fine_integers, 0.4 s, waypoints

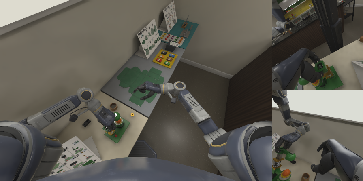R 405 -14 310, -18 75 -64, 32 66 68, 33, tips 15 13 124, 15 80 125, 6 43 74, -10 41 66, -21 39 59. L 232 166 239, -17 7 -98, 50 86 -2, 30, tips 15 -21 124, 24 -66 125, 6 -66 125, -11 -43 56, -22 -42 51. Base. Head 0 58. Camera 103 0 848, 53 0 -85, 0 -100 0
40515,-1373,30998,-3202,-25831,-11465,3350,1490,1331,12435,1498,8017,12539,626,4345,7428,-971,4072,6551,-2124,3910,5937,23232,16595,23889,-7710,-28566,-416,3001,1484,-2120,12412,2364,-6593,12541,582,-6648,12468,-1053,-4340,5551,-2217,-4216,5101,0,0,0,7,10105

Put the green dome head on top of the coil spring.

40448,-1363,31018,-3199,-25832,-11468,3316,1477,1340,12435,1499,8032,12540,627,4351,7393,-973,4074,6518,-2099,3917,5897,23159,16610,22921,-7717,-28601,-421,1547,1738,-5112,11428,2167,-5053,12048,509,-5285,11828,-1028,-4288,5545,-2144,-4129,5072,-17,-1,1,2,10100
